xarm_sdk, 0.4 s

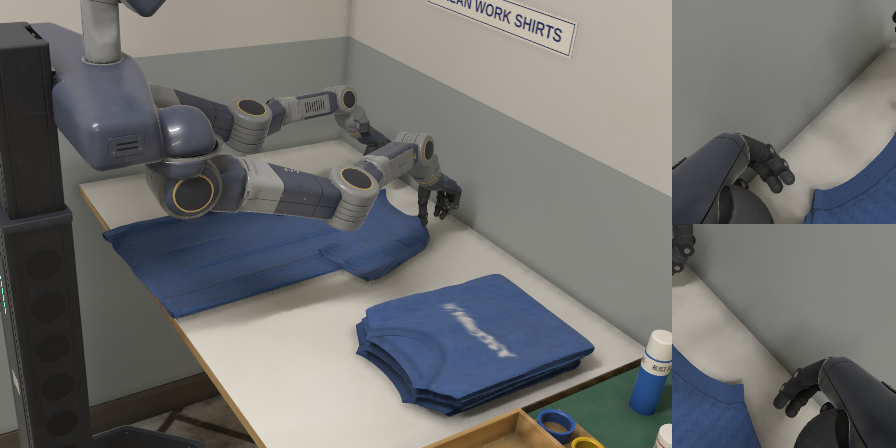R 748 -71 845, 3 1 -100, 98 22 3, 38, tips 15 20 124, 23 74 126, 6 73 125, -10 40 66, -21 39 60. L 758 155 846, 2 -1 -100, -98 20 -2, 38, tips 15 -20 124, 24 -73 125, 6 -73 125, -10 -40 66, -21 -39 59. Base. Camera -368 -1301 1692, 50 72 -47, 84 -54 7
right.set_servo_cartesian([747.9, -71.1, 845.1, 178.4, 0.0, 102.5])
right.set_gripper_position(336)
right.move_thumb(15.3, 20.4, 124.2)
right.move_index(23.2, 73.5, 125.6)
right.move_middle(6.2, 73.2, 125.0)
right.move_ring(-9.9, 40.2, 66.3)
right.move_little(-21.4, 39.3, 59.8)
left.set_servo_cartesian([758.2, 154.6, 846.1, -178.6, -0.1, -101.5])
left.set_gripper_position(337)
left.move_thumb(15.3, -20.3, 124.3)
left.move_index(23.6, -73.2, 125.4)
left.move_middle(6.4, -73.3, 125.1)
left.move_ring(-10.0, -40.1, 65.7)
left.move_little(-21.4, -38.9, 59.3)
base.move(0.0, 0.0, 0.0)

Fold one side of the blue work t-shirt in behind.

right.set_servo_cartesian([738.0, -78.3, 878.2, 177.5, -0.1, 103.3])
right.set_gripper_position(335)
right.move_thumb(15.2, 20.5, 124.2)
right.move_index(23.2, 73.4, 125.6)
right.move_middle(6.0, 73.9, 125.2)
right.move_ring(-9.9, 40.3, 65.7)
right.move_little(-21.2, 39.3, 59.9)
left.set_servo_cartesian([745.0, 163.8, 880.5, -177.6, 0.0, -102.3])
left.set_gripper_position(340)
left.move_thumb(15.3, -19.6, 124.3)
left.move_index(23.6, -73.5, 125.8)
left.move_middle(6.5, -73.3, 125.2)
left.move_ring(-10.0, -40.0, 65.8)
left.move_little(-20.9, -39.1, 59.1)
base.move(-0.2, 0.0, 0.0)
